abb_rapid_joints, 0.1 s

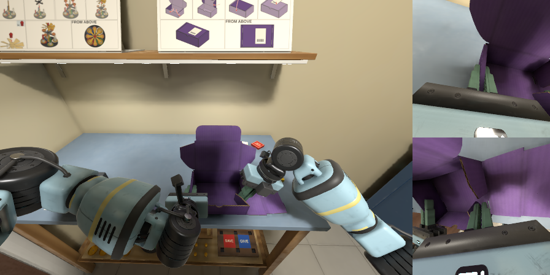R joints 80 31 -39 106 72 -100 57, 508 -125 40, 1 41 -91, -2 -91 -41, 5. L joints 121 20 -113 123 18 -93 114, 531 49 47, 87 -2 -50, -2 -100 1, 9. Torso joints 306. Base. Camera 233 0 465, 83 0 -56, 0 -100 0
T_ROB_R: MoveAbsJ [80.0,30.6,-39.3,106.4,72.2,-100.0,56.8], vmax, fine, tool0;
T_ROB_R: g_MoveTo 4.7;
T_ROB_L: MoveAbsJ [121.4,19.8,-113.0,122.8,17.7,-92.6,113.9], vmax, fine, tool0;
T_ROB_L: g_MoveTo 8.7;
Set_torso [306.0];
Set_base [0.0,0.0,0.0];

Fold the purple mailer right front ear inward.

T_ROB_R: MoveAbsJ [79.2,28.8,-40.6,109.8,70.7,-100.1,60.9], vmax, fine, tool0;
T_ROB_R: g_MoveTo 7.4;
T_ROB_L: MoveAbsJ [121.0,19.9,-113.5,122.6,17.4,-91.9,114.0], vmax, fine, tool0;
T_ROB_L: g_MoveTo 4.0;
Set_base [0.0,0.1,0.0];
